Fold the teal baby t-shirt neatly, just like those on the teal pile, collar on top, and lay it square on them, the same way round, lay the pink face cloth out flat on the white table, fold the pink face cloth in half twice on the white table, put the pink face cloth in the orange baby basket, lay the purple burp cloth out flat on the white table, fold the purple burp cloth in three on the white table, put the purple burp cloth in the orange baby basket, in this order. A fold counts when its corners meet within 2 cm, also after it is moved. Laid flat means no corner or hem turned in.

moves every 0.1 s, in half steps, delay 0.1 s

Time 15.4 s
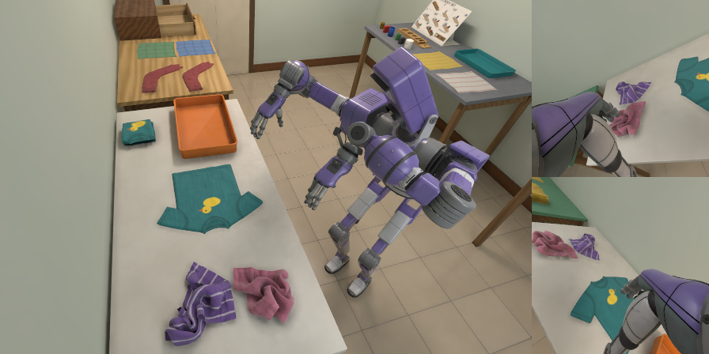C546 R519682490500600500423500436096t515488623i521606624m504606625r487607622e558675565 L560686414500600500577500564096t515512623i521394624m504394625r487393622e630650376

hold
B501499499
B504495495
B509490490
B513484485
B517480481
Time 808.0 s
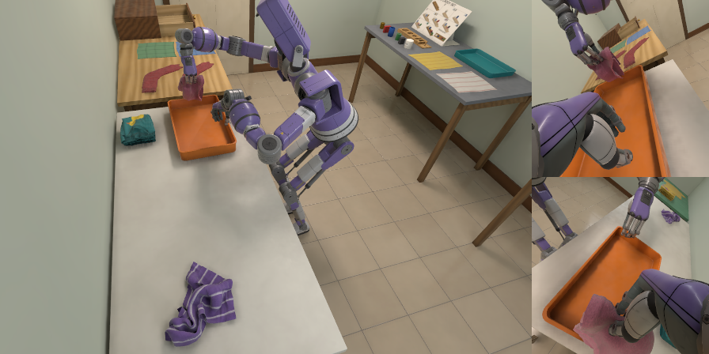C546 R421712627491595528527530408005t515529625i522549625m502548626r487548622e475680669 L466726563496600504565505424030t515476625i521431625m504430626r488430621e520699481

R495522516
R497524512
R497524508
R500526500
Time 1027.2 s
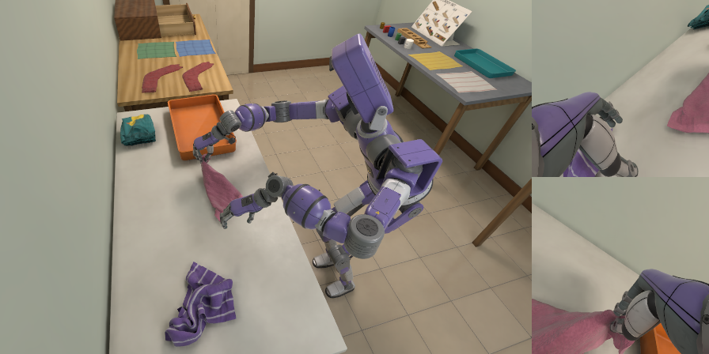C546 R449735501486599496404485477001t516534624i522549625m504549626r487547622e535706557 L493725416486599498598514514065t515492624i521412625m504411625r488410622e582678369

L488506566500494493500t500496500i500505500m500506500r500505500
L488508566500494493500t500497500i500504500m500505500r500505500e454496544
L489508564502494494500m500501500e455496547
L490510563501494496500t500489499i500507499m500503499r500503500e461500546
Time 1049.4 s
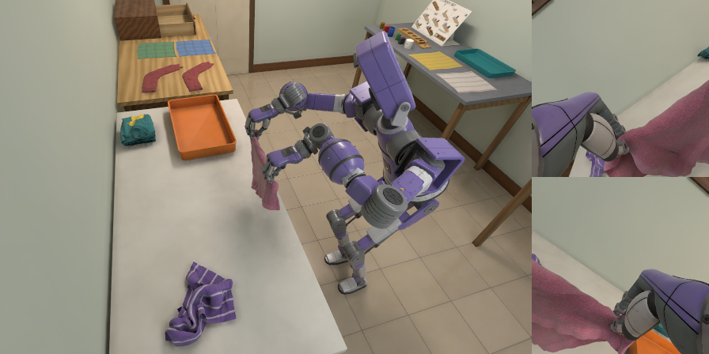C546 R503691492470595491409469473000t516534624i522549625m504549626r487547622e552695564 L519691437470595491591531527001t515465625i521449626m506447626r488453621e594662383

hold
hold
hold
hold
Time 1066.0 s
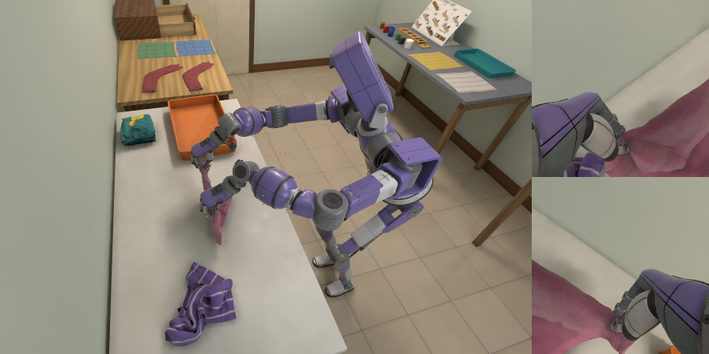C546 R452724476490599497405490472001t516534624i522549625m504549626r487547622e528701539 L468724422491600497596510528001t515465625i521450626m506447626r488453621e562678391

R468530491501500498500 L467530488501500498500
R470530490501500498500 L469530489501500498500
R470530490501500498500 L469530492501500498500
R472528491 L474528493
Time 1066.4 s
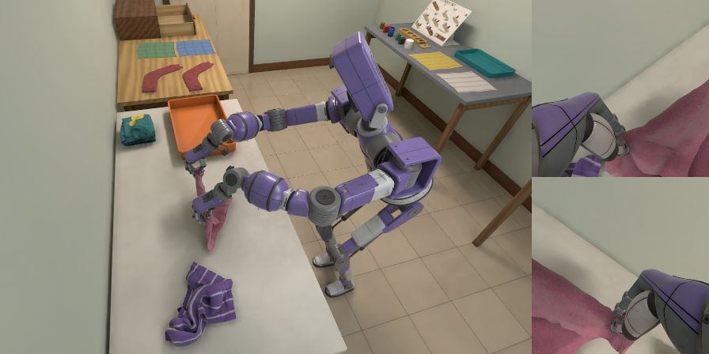C546 R445731475492600498404492472001t516534624i522549625m504549626r487547622e527701533 L461731420492600498596508528001t515465625i521450626m506448626r488453621e558681397

R476526494501500498500 L478526493
R483520496 L483520494
R491512496 L488514497500500500500
R494506498
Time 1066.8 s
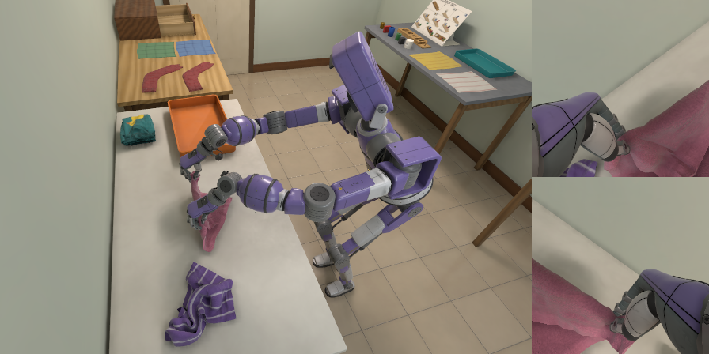C546 R441736473494600498404493472001t516534625i522549625m504549626r487547622e526700527 L457736419493600498596507528001t515465625i521450626m506448626r488453621e556684403

hold
R500500500
hold
L500500500
hold
R499500502
R498502503 L498502503
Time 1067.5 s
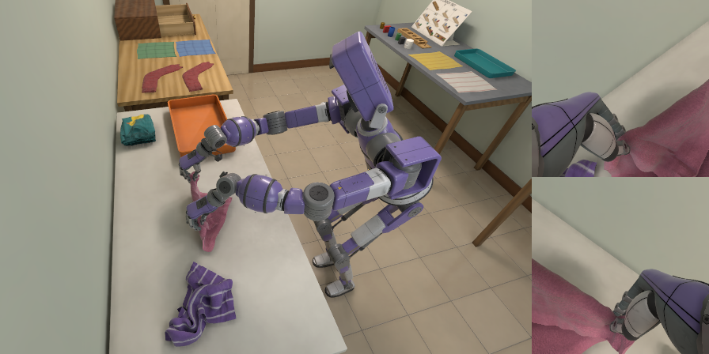C546 R440736473493600498404493472001t516534625i522549625m504549626r487547622e526700526 L456736419493600498596507528001t515465625i521450626m506448626r488453621e555685404

R496506507 L494506506
R493510510499500502500 L491510511
R491514513 L491514513499498502500
R489516517498500503500 L489516517
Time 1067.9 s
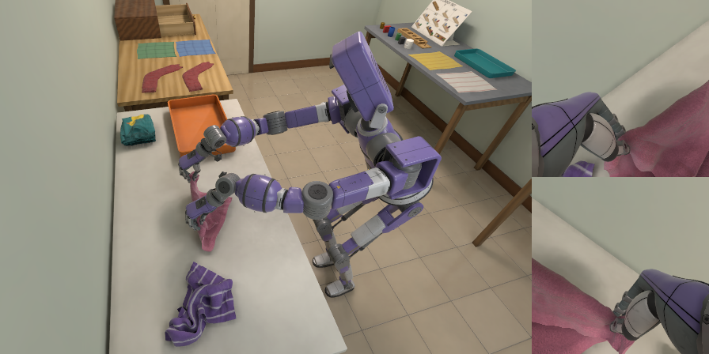C546 R440737474493600498404493472001t516534625i522549625m504549626r487547622e526700526 L455737420493600498596507528001t515465625i521450626m506448626r488453621e555685407

R487520520 L488518518498500503500
R489520521499500502500 L488518523
R490520522498500503500 L490520522498500503500
R493520522499500504500 L493520522
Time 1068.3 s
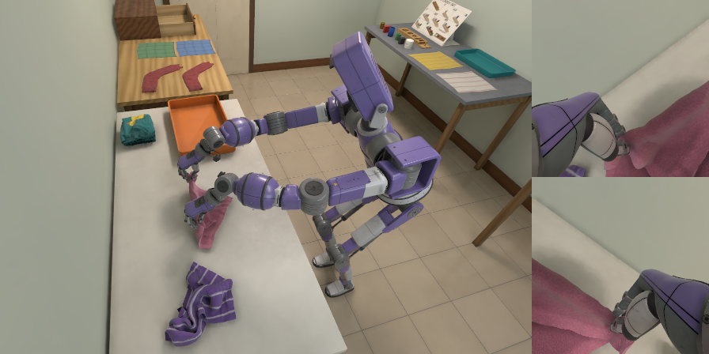C546 R437741478491600497405491472001t516534624i522549625m504549626r487547622e527702528 L453741424491600497595509528001t515465625i521450626m506447626r488453621e553687412

R493520522 L493520522499500504500
R493518522501500503500 L493518522
R494518524498500503500 L495520523499500504500
R496518521 L496518521
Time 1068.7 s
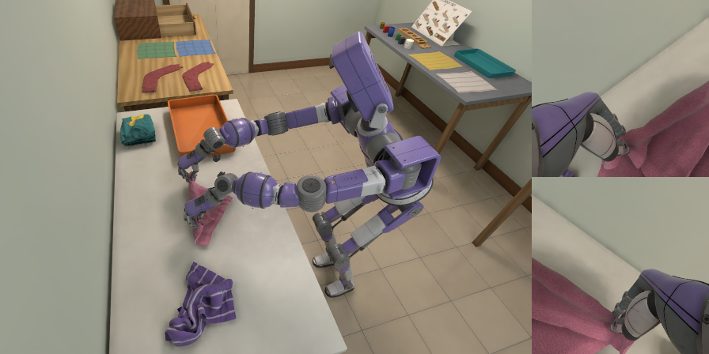C546 R435745483489599497405488472001t516534624i522549625m504549626r487547622e528704530 L451745428489599496595512528001t515465625i521450626m506447626r488453621e552690417

R496516517499500502500 L495516518
R497512512 L496512514499500502500
R496508509 L497508508
R498504506499500502500 L498504503
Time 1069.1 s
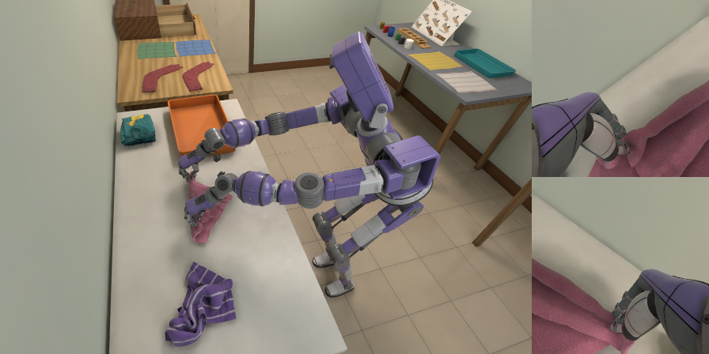C546 R435748486487599496405487472001t516534624i522549625m504549626r487547622e529706532 L450748432487599496595513528001t515465625i521450626m506447626r488453621e552691422

hold
hold
hold
Rt503534485i497479490 Lt505465483m499513494r500499500
Rt502523491i498490495m500497496r500508501 Lt503476490i499511495m498505496r499492502
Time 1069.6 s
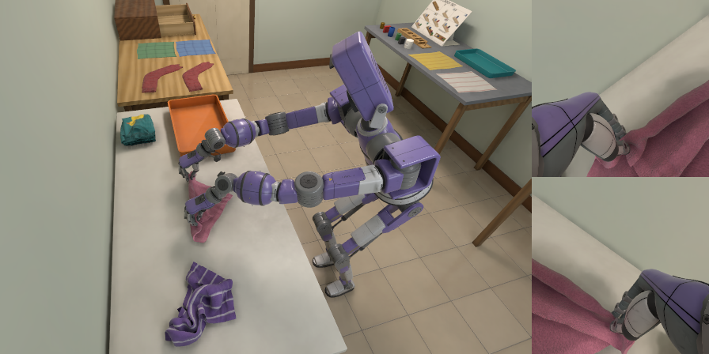C546 R434749487487599495405486472001t516534624i522549625m504549626r487547622e529706533 L450749433487599496595514528001t515465625i521450626m506447626r488453621e552692423

Rt500500498i500512501m500511500r499519501 Lt501500498i500490501m498488500r499480502
Rt499483500i500523501m500525500r499527501 Lt500517500i500476501m498480500r500472500
Rt500479500i500526499m500523500r500519500 Lt501521500i500477500m499477500r500478499
Ri500520499m500514499r502508498 Lt500520500i500483498m499484499r501488499
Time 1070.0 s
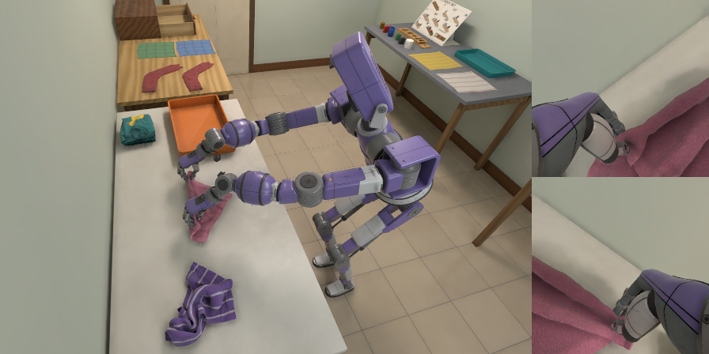C546 R434749487487599495405486472012t515532623i521559626m504560626r486564623e529706533 L450749433487599496595514528013t515467624i521440627m505438626r487435623e552692423

Rt500493500i500509499m500508499r501507498 Lt500508500i500491499r501495499
Rt500499500 Li500496500m500498500
Rr500505500
hold
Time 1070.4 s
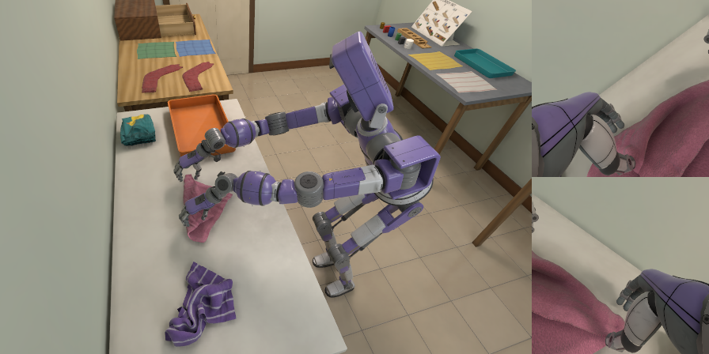C546 R434749487487599495405486472047t515515624i521578625m504577625r487577621e529706533 L450749433487599496595514528048t515485624i521422626m504422625r488423621e552692423

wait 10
R500490500 L500490500
R499480502e493488510 L503480499
R499464502 L502466497e501476472
R501454503 L503456495
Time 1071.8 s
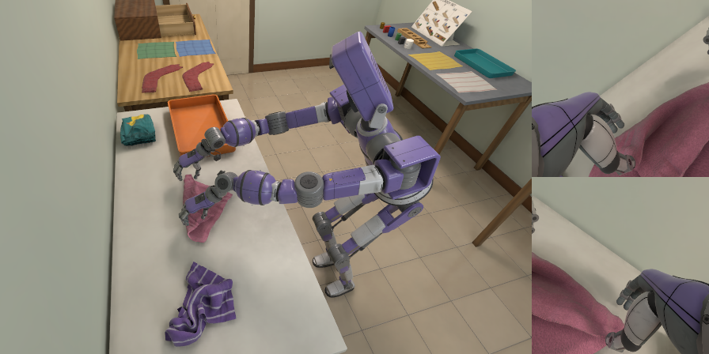C546 R434747487487599495405486472047t515516624i521578625m504578625r488578621e528705534 L450747433487599496595514528048t515485625i521422626m504422625r488422621e552691421

R502448501502500501500 L505448496
R503450502 L509452494
R504460501501500498500 L508460491
R508470503 L510470492
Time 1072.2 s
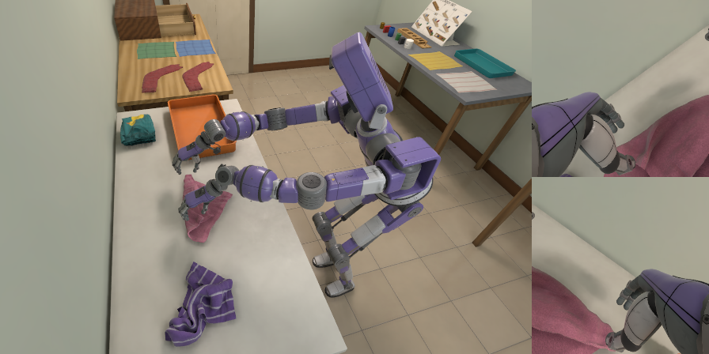C546 R435737488486599496405486472047t515516624i521578625m504578625r488578621e527701536 L451737432487599496595514528048t515485625i521422626m504422625r488422621e552685415

R514476504 L511474490
R523478505501500498500 L515478488
R532480506501500496500 L519480486
R536480507501500496500 L519482486501502498500
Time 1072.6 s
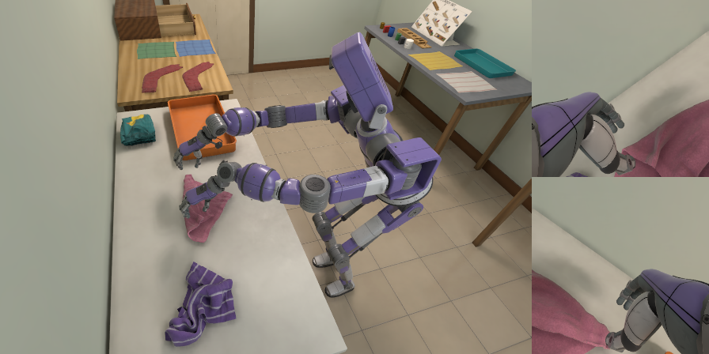C546 R438731488487599497405487472047t515516624i521578625m504578625r488578621e527700539 L454731430487599496595514528048t515485625i521422626m504422625r488422621e553682410

R544484509502500494500 L521482485
R551486509502500494500 L524484482501500498500
R558486509502500494500 L528486480
R562488511503500492500 L528488480501500498500
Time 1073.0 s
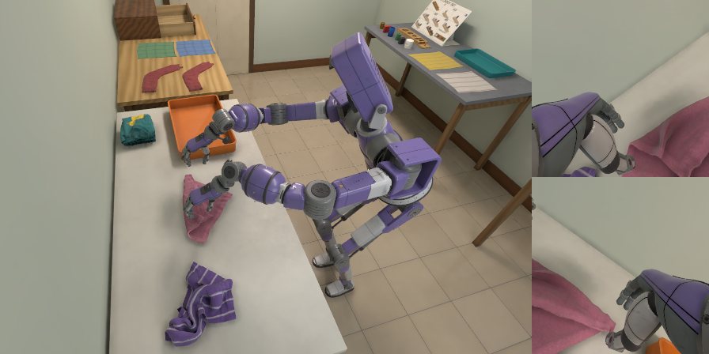C546 R447728490491600498405490472047t515516624i521578625m504578625r488578621e529702546 L458728426487599496595513528048t515485625i521422626m504422625r488422621e556680402

R568490513503500492500 L530490479e518488462
R572492514501500491500e517498544 L531492477502500497500
R572494514501500491500 L531496477
R563496510503500492500 L529498481499500497500
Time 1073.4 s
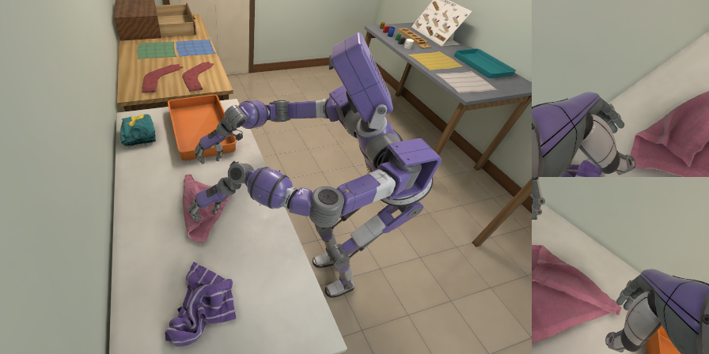C546 R461725493495600499404495472047t515516624i521578625m504578625r488578621e533703555 L464725422488599497595512528048t515485625i521422626m504422625r488422621e560678393

R549500508503500492500 L521500485499500497500
R534500506 L514500490
R518500505 L508500495
L504500498
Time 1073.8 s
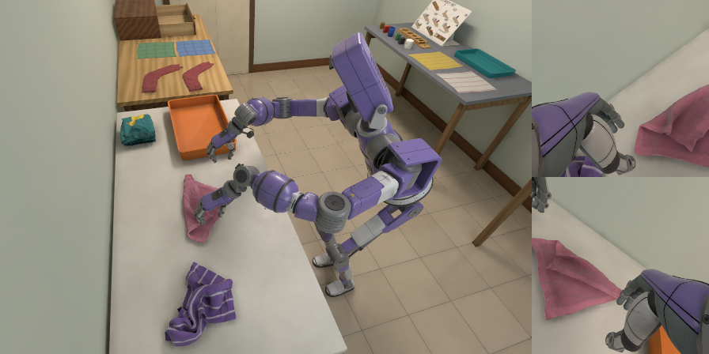C546 R472725495499600500404499472047t515516624i521578625m504578625r488578621e536703560 L469725419489599497595511528048t515485625i521422626m504422625r488422621e563678389

R500500500501500498500
hold
hold
B500501499
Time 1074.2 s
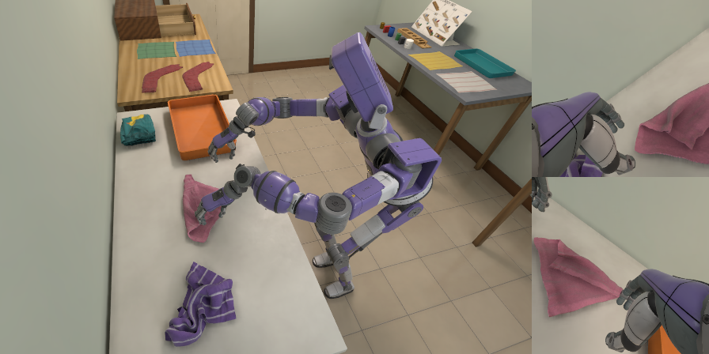C546 R473725495500600501404500472047t515516624i521578625m504578625r488578621e536703560 L470725418490599497595511528048t515485625i521422626m504422625r488422621e564678388

B504505493
B512512482
B520520470
B527526461
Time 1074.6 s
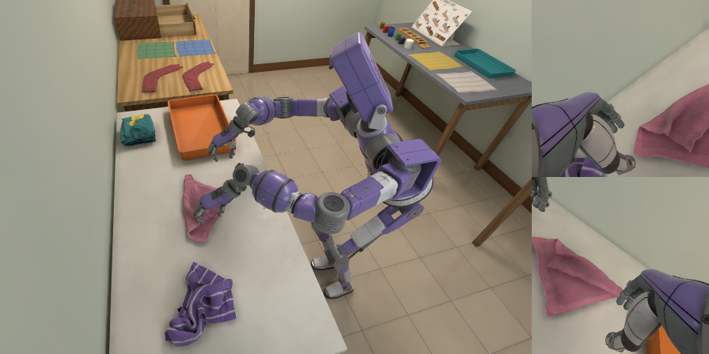C546 R472725496500600500403500474047t515516624i521578625m504578625r488578621e536703560 L468724420489599497596511526048t515485625i521422626m504422625r488422621e560678387

B530530455
B530530455
B527527459
B521520469
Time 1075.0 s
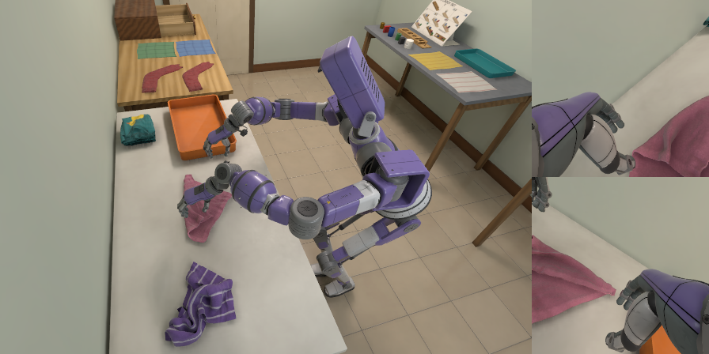C546 R466725501500600501401500486047t515516624i521578625m504578625r488578621e538703557 L452725426489599498598511514048t515485625i521422626m504422625r488422621e541678383

B513512481
hold
hold
hold
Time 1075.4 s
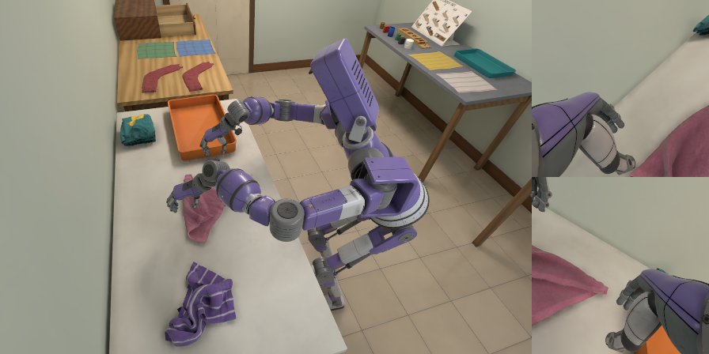C546 R463725504500600501400500492047t515516624i521578625m504578625r488578621e538703556 L444725430490599499599510508048t515485625i521422626m504422625r488422621e530678381

hold
hold
hold
hold
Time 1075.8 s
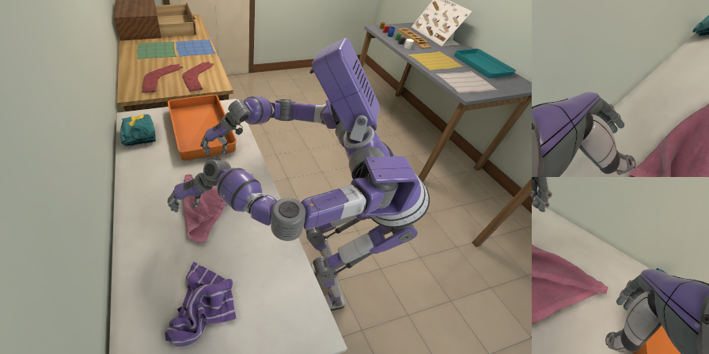C546 R463725504500600501400500492047t515516624i521578625m504578625r488578621e538703556 L445725430489599499599511508048t515485625i521422626m504422625r488422621e531678381

R503504492500502500500 L504502498500502500500t500498500i500501500m500501500r500501500
R505508482500504500500 L506508494501506498500
R506512468500506500500 L510512488499510497500t500499500
R508514458500508500500 L513516484499514497500
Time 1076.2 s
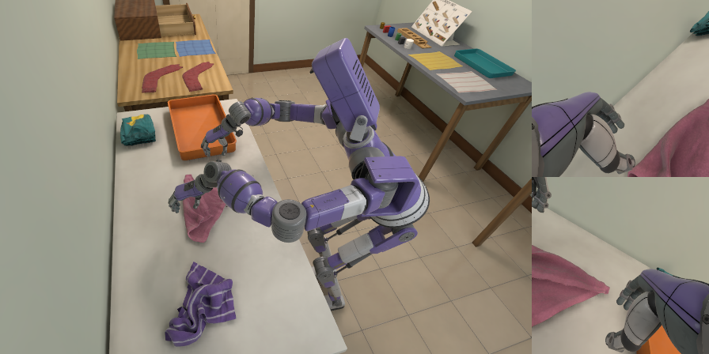C546 R464726502500600501400500494047t515516624i521578625m504578625r488578621e538703555 L446726429490600500599510506045t515483625i521423626m504423625r488423621e531679380

R512520448500510500500 L516518482501518496500
R514524442500510500500 L519522479501518496500
R513524439500512500500 L519522479501518496500
R514522438500512500500 L520524480501520496500
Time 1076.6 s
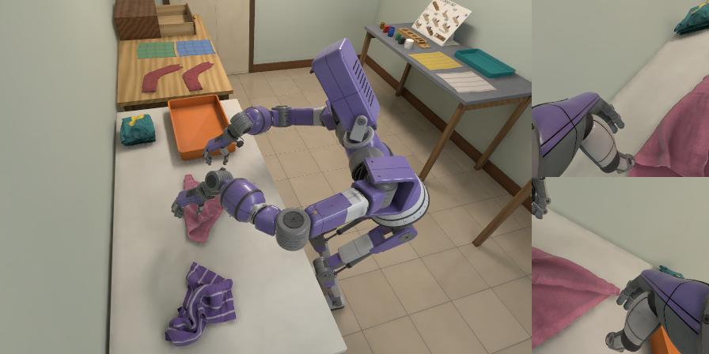C546 R466730491500600500400500501047t515516624i521578625m504578625r488578621e535707549 L449730425493600500600507494045t515483625i521423626m504423625r488423621e534680375

R513522439500512500500 L519522479499520494500
R513524439500510500500 L519524479499520494500
R512524441500512500500 L520524480499520494500
R513522444500512500500e486510455 L519522479501520496500
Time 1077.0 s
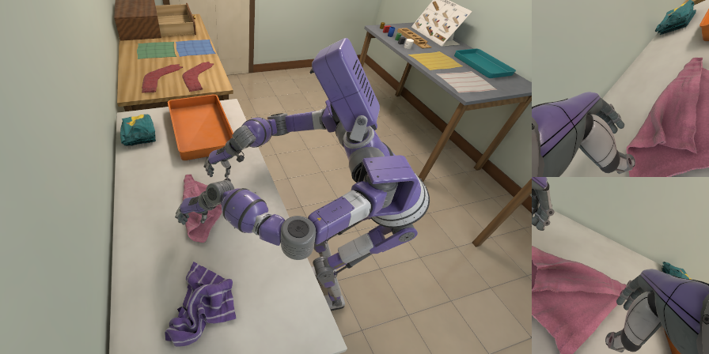C546 R469735478500600500400500509047t515516624i521578625m504578625r488578621e531711539 L453735421496600500598504479045t515483625i521423626m504423625r488423621e537683369

R512520446499510502500 L516518482501518496500
R511518454499508502500 L515518484501514496500
R508514465500506500500 L512514489499510497500
R505510477500506500500 L508510491499508497500
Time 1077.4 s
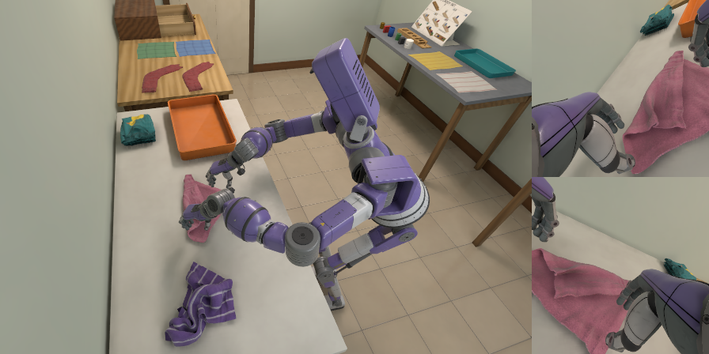C546 R471739468500600500401500517047t515516624i521578625m504578625r488578621e529713529 L457739417499600501595501468045t515483625i521423626m504423625r488423621e540684365

R503504488
R501502496
hold
hold
R500502500 L499502502498500496500
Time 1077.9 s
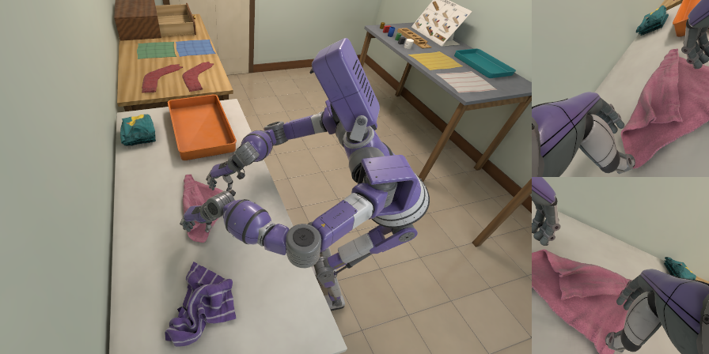C546 R472740466500600500402500519047t515516624i521578625m504578625r488578621e528714526 L458740417500600500594500465045t515483625i521423626m504423625r488423621e541685364

R501504503 L499504502495500492500
R499508504 L498508503494500487500
R499510504 L497512505494500484500
R499512504501498498500 L496514507494500484500
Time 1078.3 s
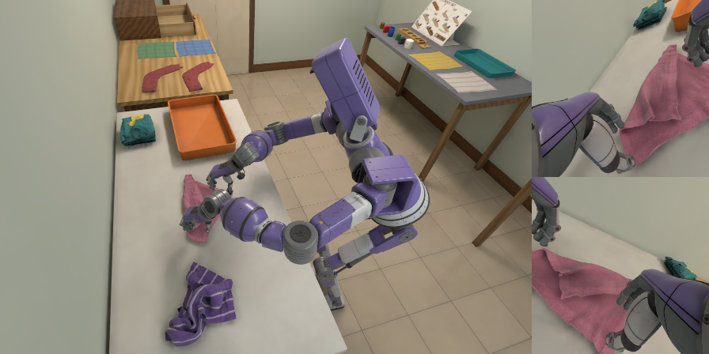C546 R472741466500600500402500519047t515516624i521578625m504578625r488578621e529715526 L458741417507600497593492465045t515483625i521423626m504423625r488423621e539685367

R498514506 L497516505494500484500e479494532
R499514504 L498518506494500487500
R498516503 L498520506495500490500
R499516502 L501524503
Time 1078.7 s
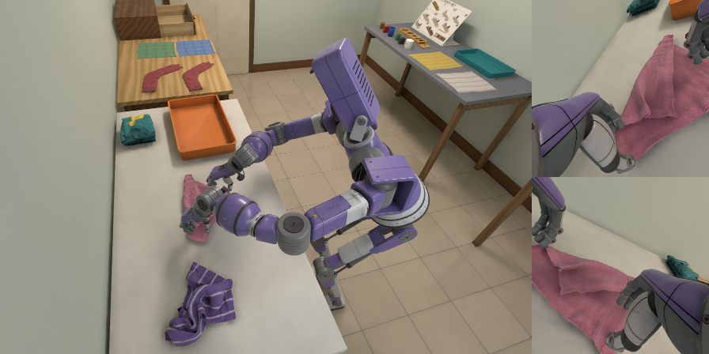C546 R472744467500600500402500518047t515516624i521578625m504578625r488578621e530716527 L457744418517598493592481465045t515483625i521423626m504423625r488423621e535684373

R500516500 L500526500499500497500
R500518500 L500528500
R500518500 L496526502
R500520500 L491518503501500503500
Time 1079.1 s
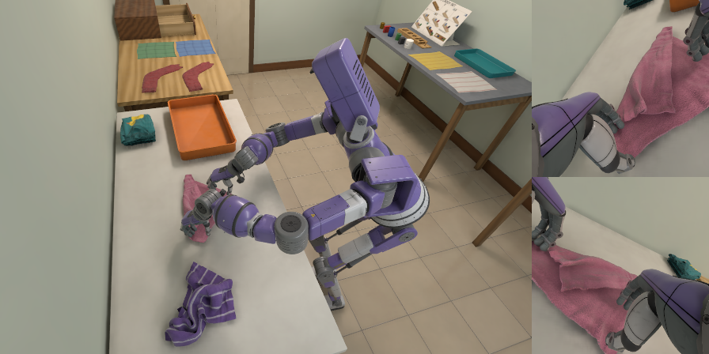C546 R472747467500600500402500518047t515516624i521578625m504578625r488578621e531717528 L457750418520598493592479466045t515483625i521423626m504423625r488423621e534686376

R500520500 L485508505501500506500
R500518500 L485504505503500509500
R500514500 L490502505504500512500
R500510500 L493502503506500513500
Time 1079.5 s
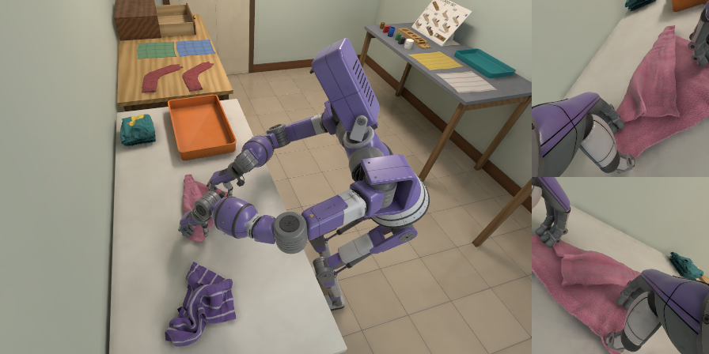C546 R472751467500600500402500518047t515516624i521578625m504578625r488578621e532719528 L455752419515599494592484465045t515483625i521423626m504423625r488423621e533688377

R500508500 L497504501505500515500
R500506500 L498506499505500515500
R500504500 L500504500506500513500
R500502500 L501502498505500510500
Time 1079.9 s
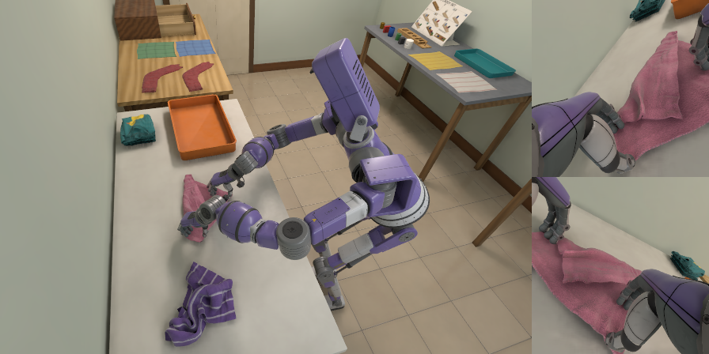C546 R472753467500600500402500518047t515516624i521578625m504578625r488578621e532719528 L454753420505600497593494465045t515483625i521423626m504423625r488423621e536690373

L503502499503500509500
hold
hold
hold
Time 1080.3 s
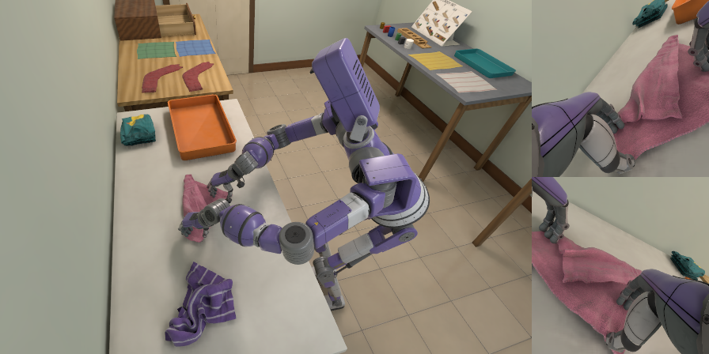C546 R472753467500600500402500518047t515516624i521578625m504578625r488578621e532720528 L454753420500600500594500465045t515483625i521423626m504423625r488423621e538691370

L497500501t500498500i500503500m500501500r500505500
Lt500493499i500505499m500502499r500506500
Lt500498500i500502500m500501500r500503500
L499500502m500501500r500498500
L497500501501500498500
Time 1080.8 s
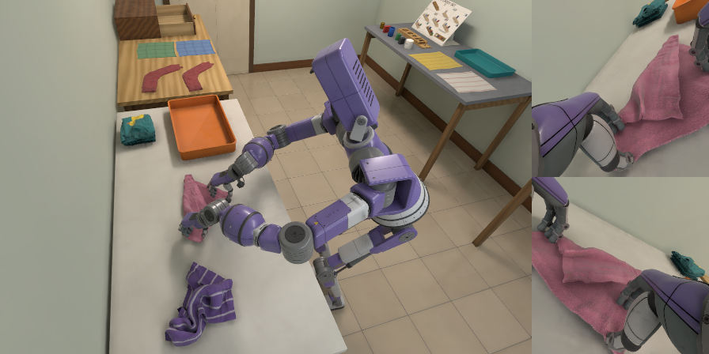C546 R472753467500600500402500518047t515516624i521578625m504578625r488578621e532720528 L453753420500600500594500465038t515479624i521427625m504424625r488428621e538691371

L497500501
hold
hold
hold
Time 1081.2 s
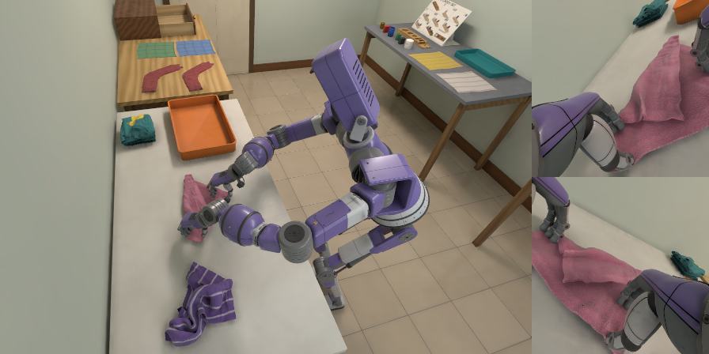C546 R472753467500600500402500518047t515516624i521578625m504578625r488578621e532720528 L453753420500600500594500465040t515481625i521426626m504425625r488425621e537691371

R500502500 L500502500
R500504500 L500504500
L500506500
R500502500 L500506500
R500502500 L500506500
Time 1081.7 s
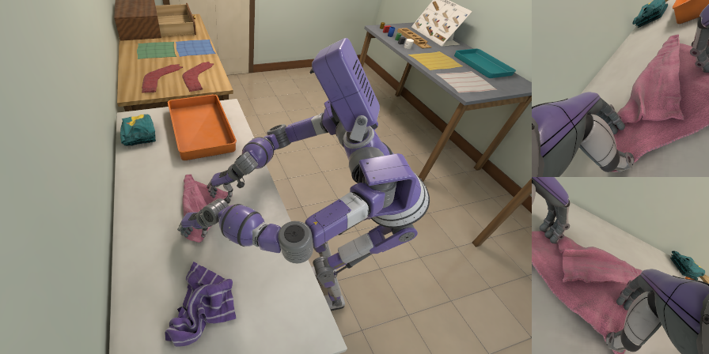C546 R472753467500600500402500518047t515516624i521578625m504578625r488578621e532720528 L453753420500600500594500465040t515481625i521426626m504425625r488425621e537691371

R500504500 L500506500
R500504500 L500506500i500499499m499500500
R500504500
R500504500i500499500
L500506500
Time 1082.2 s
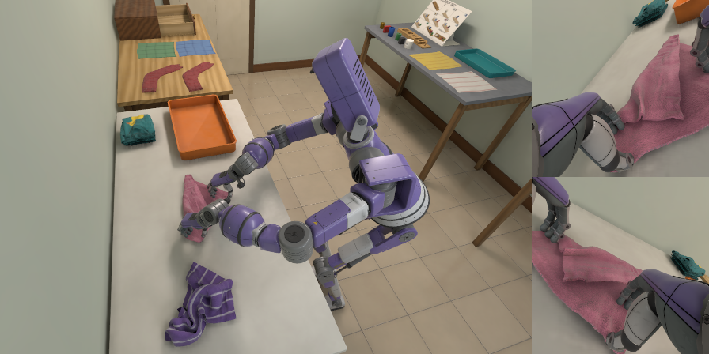C546 R472754467500600500402500518047t515516624i521578625m504578625r488578621e533720528 L453754420500600500594500465040t515481625i521426625m504425625r488425621e537692372

Lm500500501
Li500499501
hold
Rt500505500i500495500m500495500r500495500 Lt500495500i500503501m500505500r500504500
R500504500 Li500505500
R500506500r500495500 L501508498t500494500i500505500m500505500r500504500
Rt500504500i500495500m500496500r500495500 Lt500495500i500506500m500505500r500504500
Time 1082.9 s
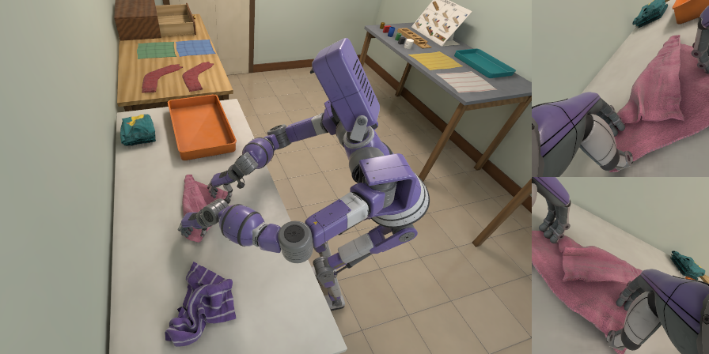C546 R472754467500600500402500518040t515519624i521574625m504574625r488574622e533720528 L453754420500600500594500465034t515478625i521429626m504429625r488428621e537692372

Rm500496500r500495500 Lt500495500i500505500m500505500r500504500
Rt500504500i500495500m500496500r500495500 Lt500495500i500506500m500505500r500504500
Rt500504500i500495500m500496500r500495500 Lt500494500i500506500m500505500r500504500
Rt500504500i500495500m500496500r500495500 Lt500494500i500506500m500505500r500504500
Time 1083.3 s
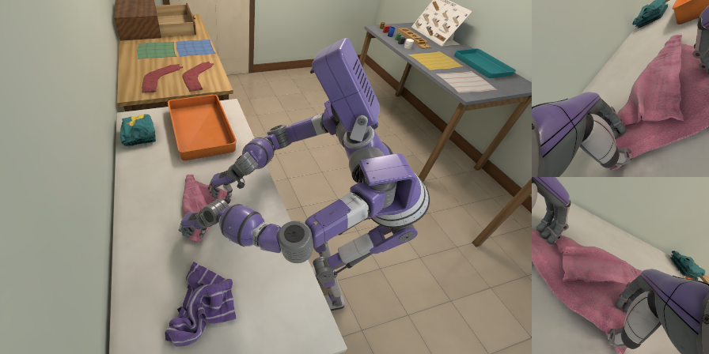C546 R472754467500600500402500518034t515521624i521570625m504571625r488568622e533720528 L453754420500600500594500465024t515473625i521434626m504434625r488433621e537692372

Rt500504500i500495500m500496500r500495500 Lt500494500i500507500m500505500r500504500
Rt500505500i500494500m500496500r500495500 Lt501494500i500507500m500505500r500504500
Rt500505500i500494500m500496500r500495500 L501508498t501493499i500508499m500505500r500504500
Rt500505500i500494500m500496501r500495500 Lt500493499i500508499m500505500r500504500
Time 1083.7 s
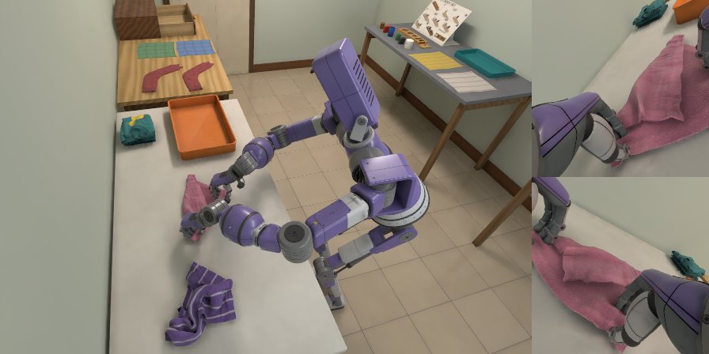C546 R472754467500600500402500518026t515525624i521566626m504566625r488562622e533720528 L453754420500600500594500465012t515468625i521441626m504440625r488438621e537692372

Rt500505500i500493500m500496501r500495500 Lt500493499i500508499m500505500r500504500
Rt500506500i500493499m500495500r500495500 Lm500506500r500504500
Rt500506500i500492499m500494500r500495500 Lt500498500i500507499m500506500r500504500
R500504500t500506500i500492500m500494500r500495500 Lt500498499i500503499m500507499r500504500
